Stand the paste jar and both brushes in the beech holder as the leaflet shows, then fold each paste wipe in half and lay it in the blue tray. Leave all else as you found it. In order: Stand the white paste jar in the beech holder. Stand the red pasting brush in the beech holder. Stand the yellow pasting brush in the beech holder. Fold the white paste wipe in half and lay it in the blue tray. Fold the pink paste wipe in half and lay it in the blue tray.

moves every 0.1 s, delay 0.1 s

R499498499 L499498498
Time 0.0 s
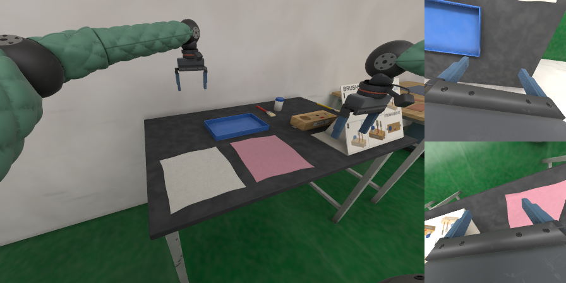C533 R613566361500600500403500474110e678498253 L477549438500600500403500474110e403511336

R499496498 L499496498
R500489498e501494507 L499489499e508496504
R500481499e501485508 L500481499e508487504
R499474499e501480508 L500473498e509480504
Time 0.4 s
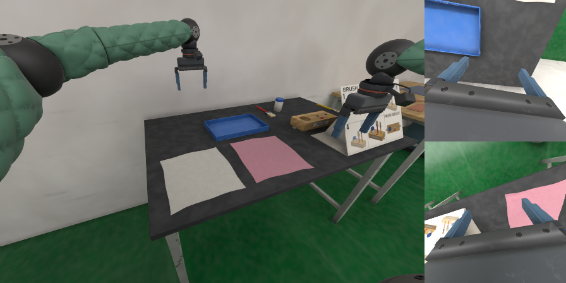C533 R613566361500600500403500474110e678499252 L477549438500600500403500474110e403512336

R499472498e501481508 L499472498e510481504
R499472498e501481508 L499473498e509482504
R500475499e501481508 L499476499e509483504
R500479499e501482509 L499479499e508484504
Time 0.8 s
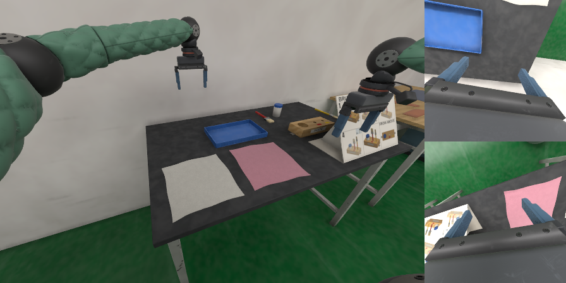C533 R612564361500600500403500474110e678499252 L477548438500600500403500474110e403512336

R499485499e502484509 L499485499e507486504
hold
L499498498
hold
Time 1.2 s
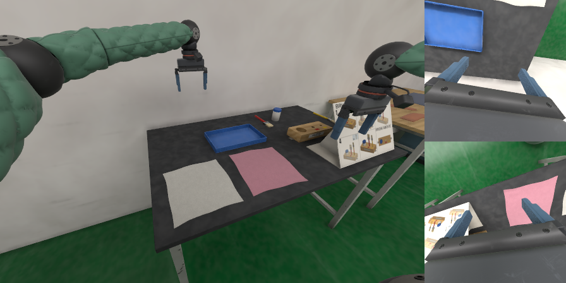C533 R612567361500600500403500474110e678498253 L477550438500600500403500474110e403511336

hold
R500497498
hold
B501498499
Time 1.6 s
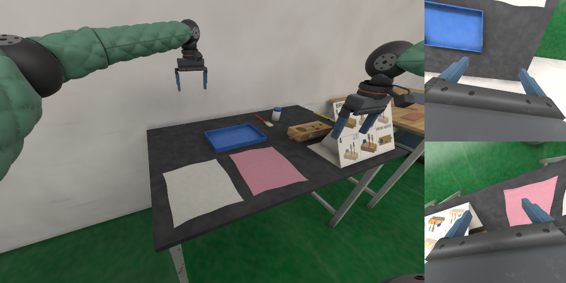C533 R613566361500600500403500474110e678498252 L477549438500600500403500474110e403511336

B503494498
B505490496
B507486494
B508482493
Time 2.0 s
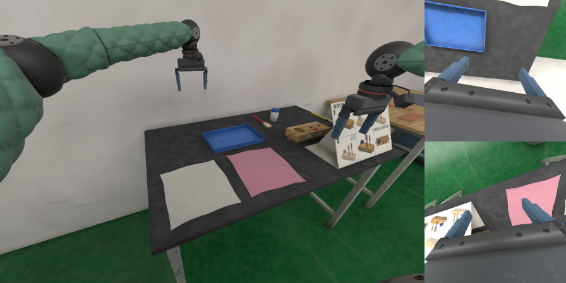C533 R613566361500600500403500474110e678498253 L478549438500600500403500474110e403511336

B510479492
B512476490
B513472489
B515468488
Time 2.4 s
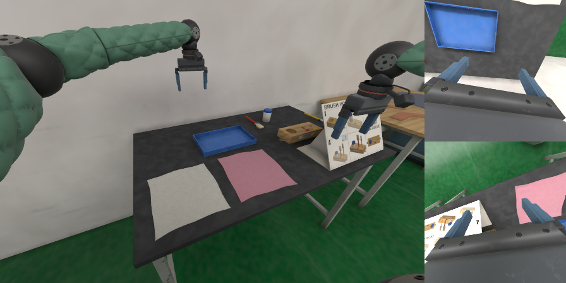C533 R613566361500600500403500474110e677498252 L477549438500600500403500474110e401511335

B517465486
B517463485
B518460484
B520456483
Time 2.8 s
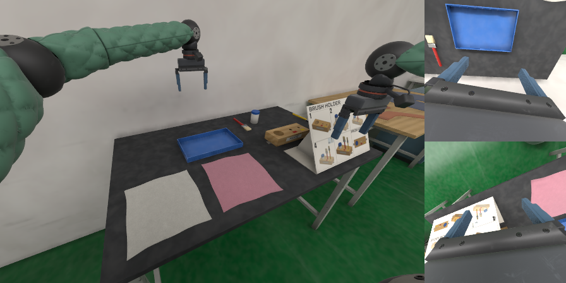C533 R613566361500600500403500474110e676498252 L478550438500600500403500474110e401511334

B521455482
B522453481
B523451481
B523450481
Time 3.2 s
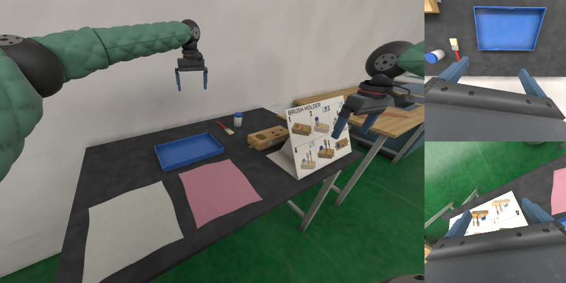C533 R613566361500600500403500474110e676498252 L478549438500600500403500474110e400511333

B524450480
B525448479
B524447479
B524446479
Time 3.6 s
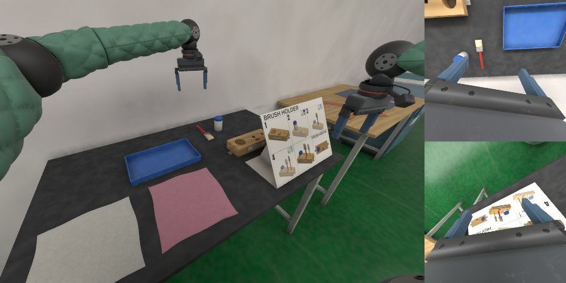C533 R613566361500600500403500474110e675498252 L477549438500600500403500474110e400511333

B524447479
B524449479
B524448479
B524448480
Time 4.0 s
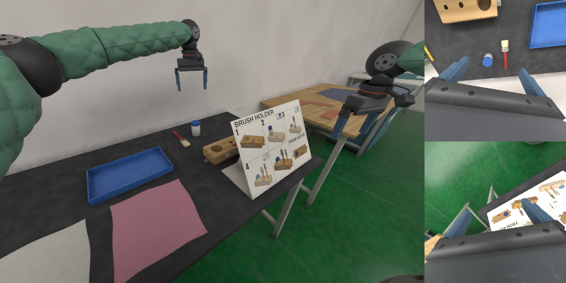C533 R612566360500600500403500474110e675498252 L477549438500600500403500474110e399511333

B523452481
B522453481
B521454482
B520456483
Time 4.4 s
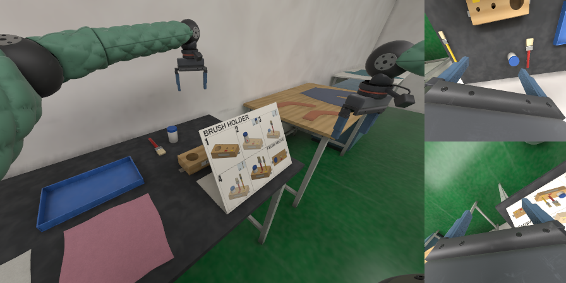C533 R612566360500600500403500474110e675498251 L477549438500600500403500474110e399511333

B519459484
B518461484
B517464486
B516467487
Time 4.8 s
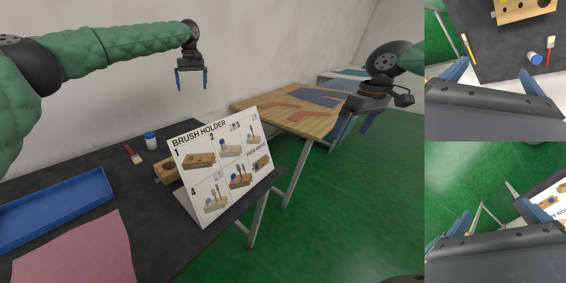C533 R612566360500600500403500474110e676498252 L477549438500600500403500474110e400511333

B514471488
B512474489
B511477491
B510480493
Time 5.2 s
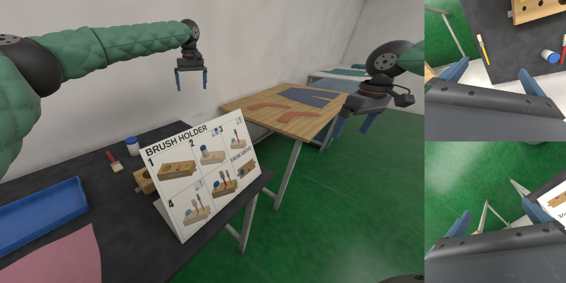C533 R612566360500600500403500474110e676497252 L477549438500600500403500474110e400511334

B508484494
B505489495
B504492497
hold
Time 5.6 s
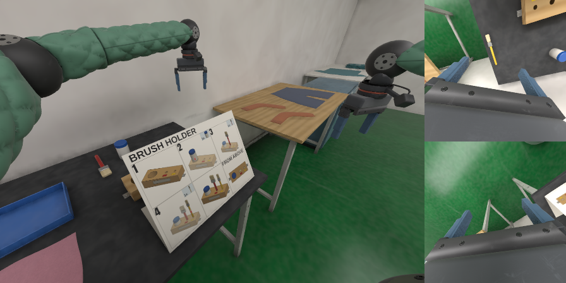C533 R612566360500600500403500474110e677497252 L477549438500600500403500474110e401511335

hold
hold
hold
hold
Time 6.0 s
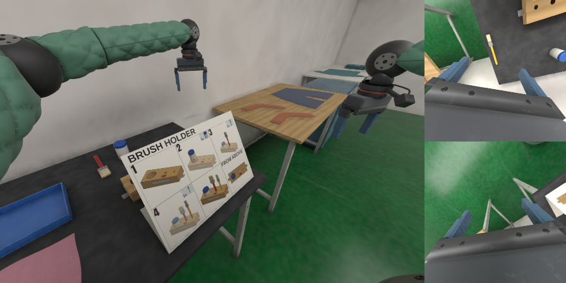C533 R612566361500600500403500474110e678498252 L477549438500600500403500474110e402511336

L486505494500500500475
L470511489
L455517484e463510490
L448520481
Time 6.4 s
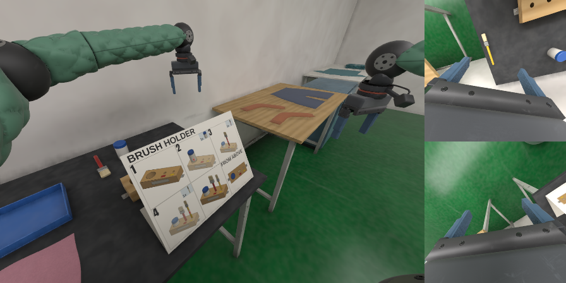C533 R612566361500600500403500474110e677498252 L469553435500600500403500474096e395512334

L443522480
L445523480e457516483
L445524480e459514481
L446522480e461515480
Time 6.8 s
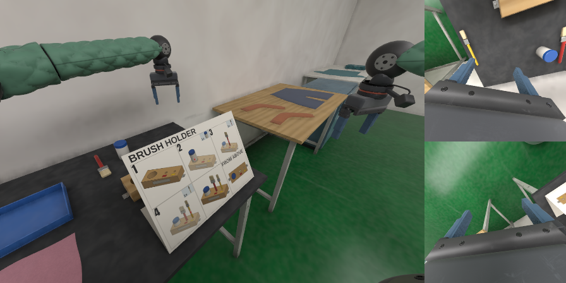C533 R613566361500600500403500474110e678498252 L446563427500600500403500474085e374517326

L445522480e462517479
L443523480e463516477
L443524480e465518477
L445523481e468517476
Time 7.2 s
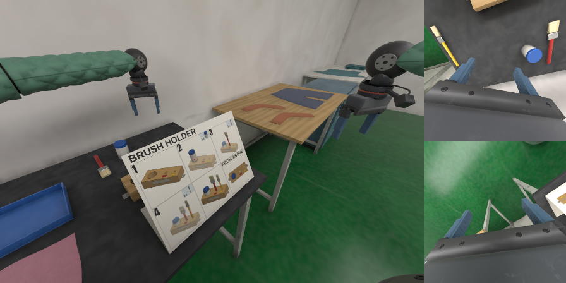C533 R613566361500600500403500474110e678498252 L423573420500600500403500474085e356522315

L444523480e469517475
L445523480e471517475
L448526481e473518475
L454529484e479517480
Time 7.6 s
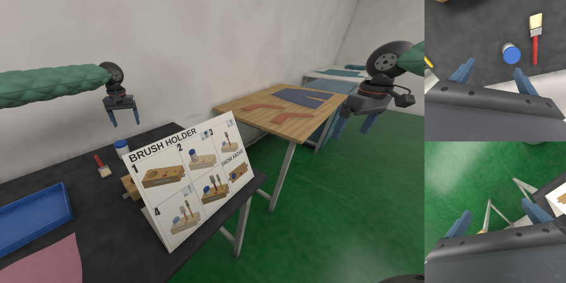C533 R613566361500600500403500474110e679498253 L400584412500600500403500474085e341528302

L468532489
L485531494
L495525497
L498517498
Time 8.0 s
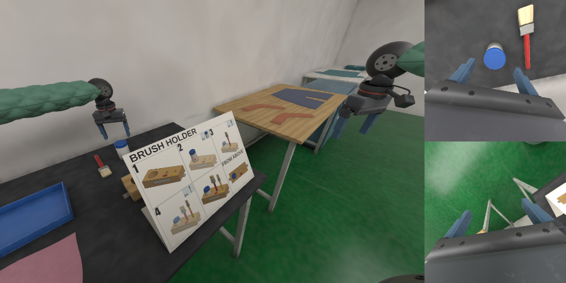C533 R614566361500600500403500474110e679498253 L389598409500600500403500474085e333535295

L500508499
hold
hold
hold
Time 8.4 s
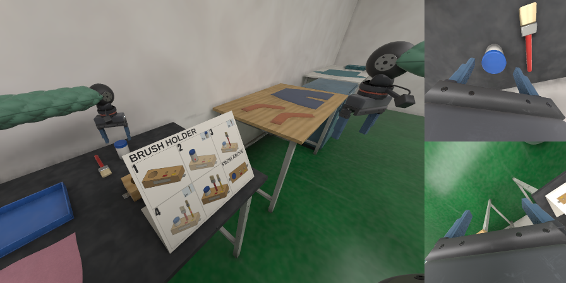C533 R613566361500600500403500474110e679498253 L389601409500600500403500474085e333538295

hold
hold
L499498499
L499497498
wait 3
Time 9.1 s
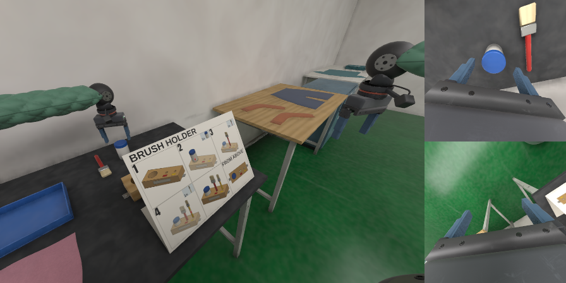C533 R613566361500600500403500474110e679498253 L388601408500600500403500474085e333538295

L501509499
L501518499e503507505
L501523499
L501519500501500500500
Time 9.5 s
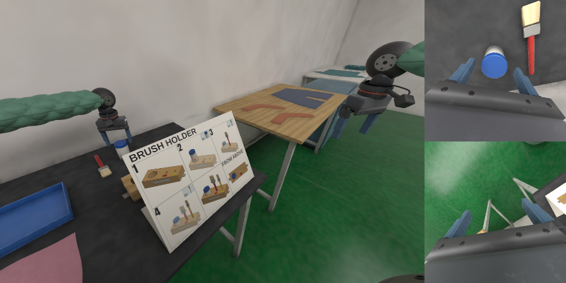C533 R613566361500600500403500474110e679498253 L389606409500600500403500474085e333539295

L501513499
hold
hold
L499498498500500500460
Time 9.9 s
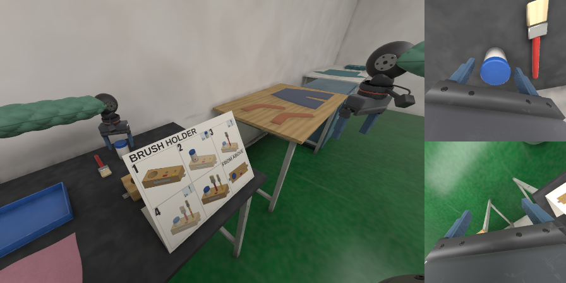C533 R613566361500600500403500474110e679498253 L389611409500600500403500474085e333541296

L499499499500500500460
L499499499500500500460
L499499499500500500460
L499499499500500500460
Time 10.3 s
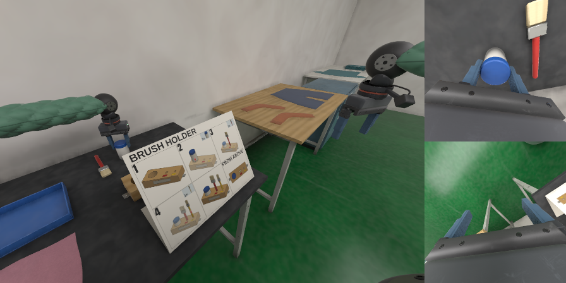C533 R613566361500600500403500474110e679498253 L389611409500600500403500474056e333541296

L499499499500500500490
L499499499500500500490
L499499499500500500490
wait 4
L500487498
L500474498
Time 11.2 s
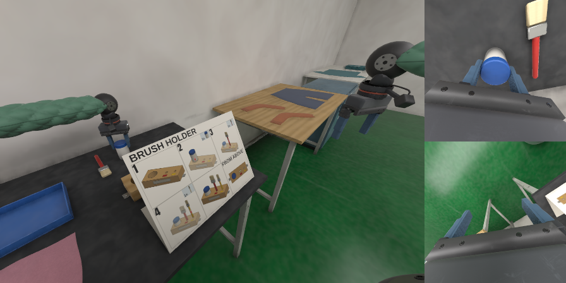C533 R613566361500600500403500474110e679498253 L389611409500600500403500474055e333541296

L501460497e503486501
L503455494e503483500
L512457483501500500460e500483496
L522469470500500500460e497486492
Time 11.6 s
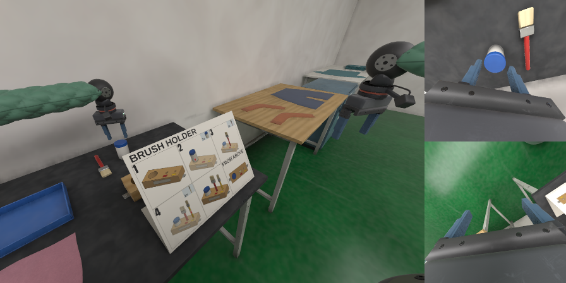C533 R613566361500600500403500474110e679498253 L390595407500600500404500474057e333536294

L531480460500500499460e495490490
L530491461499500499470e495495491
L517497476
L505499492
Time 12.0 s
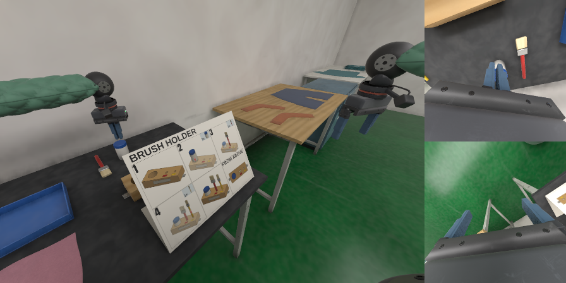C533 R613566361500600500403500474110e679498253 L402588392500600500403500474000e329530289

hold
L498499501500500500540
L489498510500500500540
L479499522500500500540
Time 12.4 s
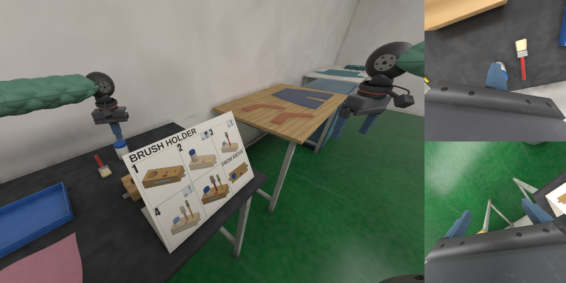C533 R613566361500600500403500474110e679498253 L402588393500600500403500474000e329530288

L469503534500500500540
L465508539500500500540e512508519
L474519527501500500540e509509515
L489528511501500500526
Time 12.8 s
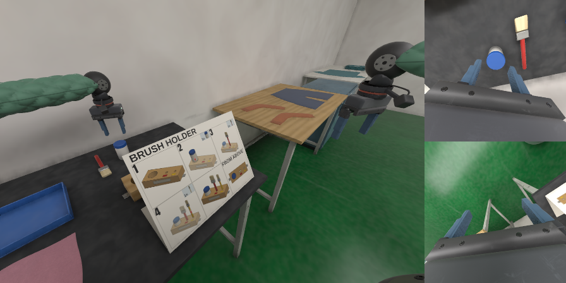C533 R613566361500600500403500474110e679498253 L389591407500600499404500474069e332533293

L497527501
L499518499
L499508498
hold
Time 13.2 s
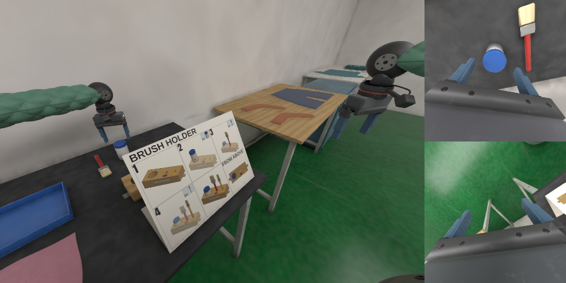C533 R613566361500600500403500474110e679498253 L388601408500600500404500474085e333537295

hold
hold
L500503499
L500508499
L500513499
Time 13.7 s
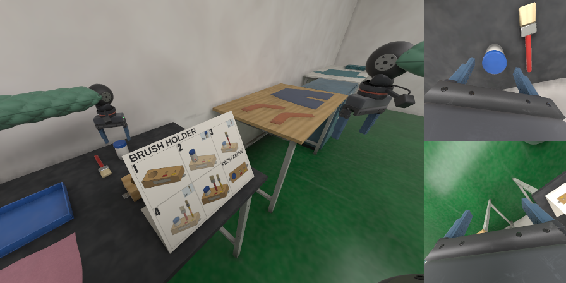C533 R613566361500600500403500474110e679498253 L388602408500600500404500474085e332538295

L500515499
L500515499e504507507
L500515499e504507507
L500512498e503506505
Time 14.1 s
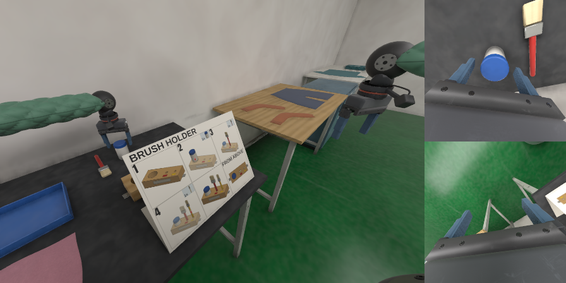C533 R613566361500600500403500474110e679498253 L388609408500600500404500474085e332541295

L500509498
hold
hold
L499498499501500500460
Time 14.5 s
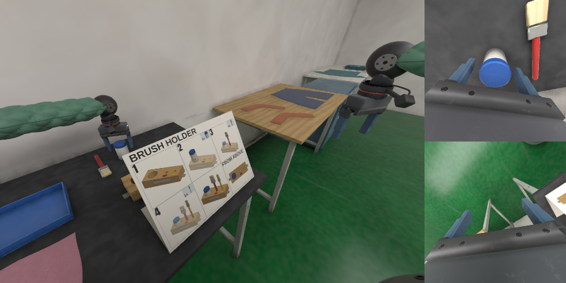C533 R613566361500600500403500474110e679498253 L389613408500600500404500474085e332542295

L499499499500500500460
L499499499500500500460
L500499499500500500460
L500498499500500500460
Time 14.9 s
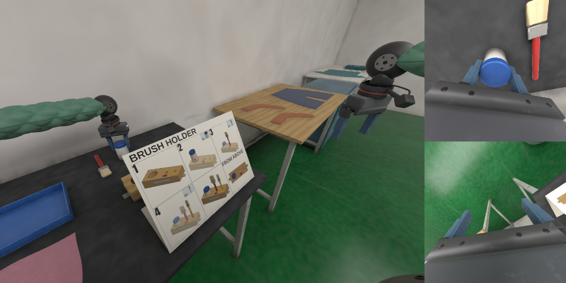C533 R613566361500600500403500474110e679498253 L389613408500600500404500474055e332542296

L500499499500500500490
L500499498500500500490
L499498498500500500490
hold
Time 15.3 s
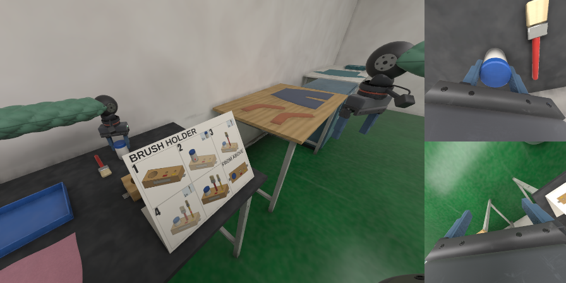C533 R613566361500600500403500474110e679498253 L389613408500600500403500474055e333542296

L499498499
hold
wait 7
L499486498
L499473498
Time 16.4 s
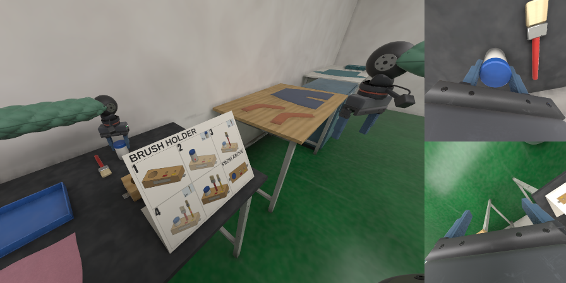C533 R613566361500600500403500474110e679498253 L389613408500600500404500474055e333542296

L500460497
L504455494e503483500
L513458483e500481495
L523468470e497486492
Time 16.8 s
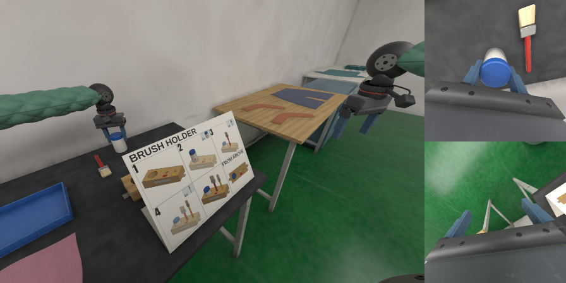C533 R614566361500600500403500474110e679498252 L389598407500600500404500474055e332536294

L530480460e495491490
L535488455e494494489
L537493453e495496491
L538494451500500500500e496495492
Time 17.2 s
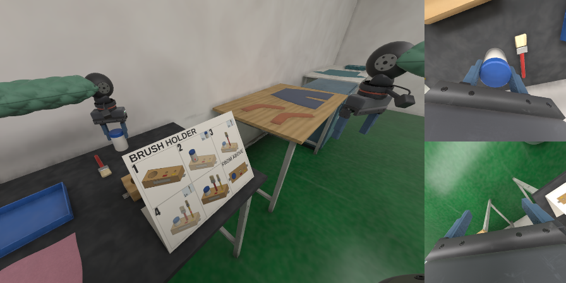C533 R613566361500600500403500474110e679498253 L401589392499600500404500474055e329530288

L537493452e497495494
L539493451e498496496
L538496452e500496499
L534501456e501497501
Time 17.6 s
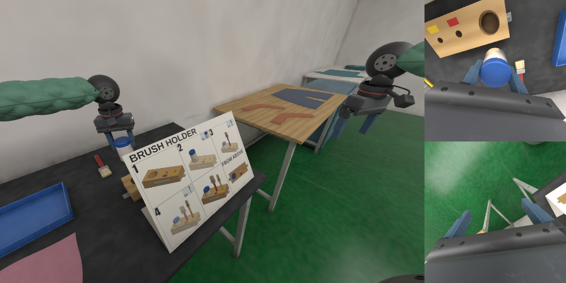C533 R613566361500600500403500474110e679498253 L417587372499600501404499474055e327528284

L523511469e502503504
L511519484e502508506
L503520494
L500513498
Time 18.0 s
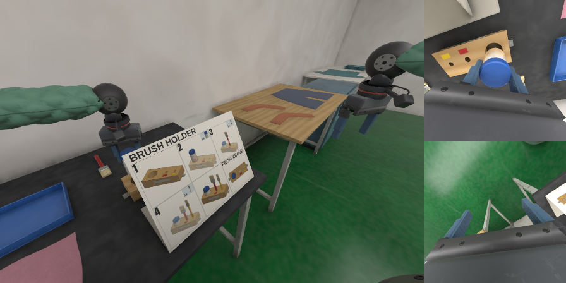C533 R613566361500600500403500474110e678498254 L427591359499600500404499474055e327528284

L499506498
L500501498
hold
hold
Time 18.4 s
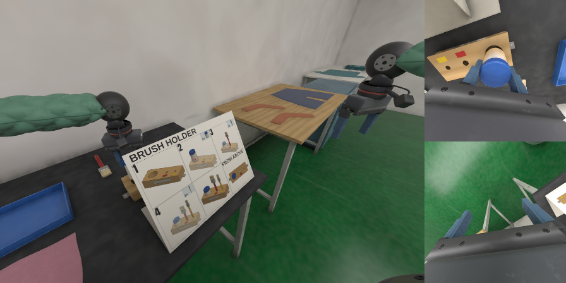C533 R613566361500600500403500474110e679498253 L428595359499600500404499474055e327530284

hold
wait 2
L499499499
hold
hold
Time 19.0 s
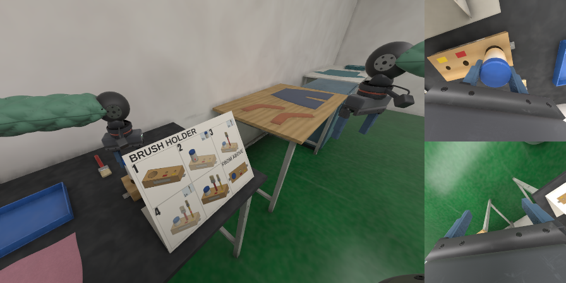C533 R613566361500600500403500474110e679498253 L428595359499600500404499474055e327530284

hold
L500501500
L500505500
L500509500
L499512500
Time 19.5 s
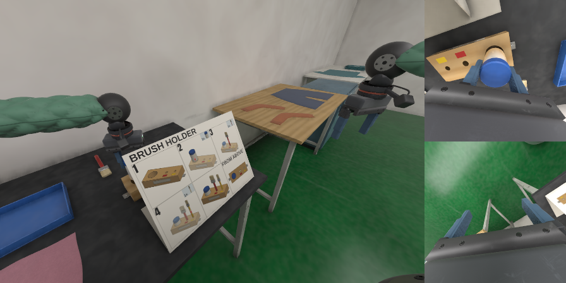C533 R613566361500600500403500474110e679498253 L428597359499600500404499474055e327531285

L499515499
L499516499
L500516499
L500515499
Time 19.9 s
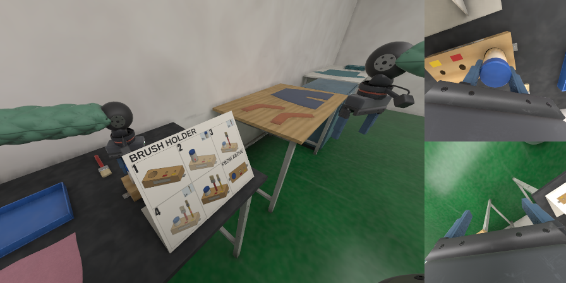C533 R613566361500600500403500474110e679498253 L428604360499600500404499474055e327534286

L500512498e503503505
L499507498e503501504
L499502499e503501504
Le502504504
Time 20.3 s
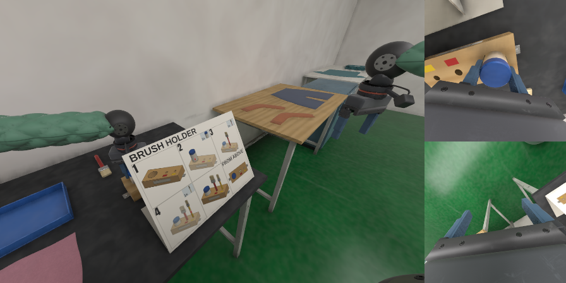C533 R613566361500600500403500474110e679498253 L428609359499600500404499474055e327536286

hold
hold
L500499499500500500521
hold
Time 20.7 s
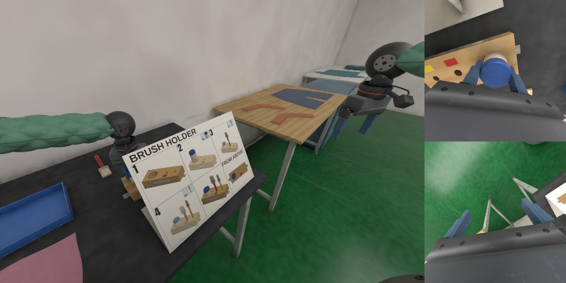C533 R613566361500600500403500474110e679498253 L428610360499600500404499474055e327537287

hold
hold
hold
hold
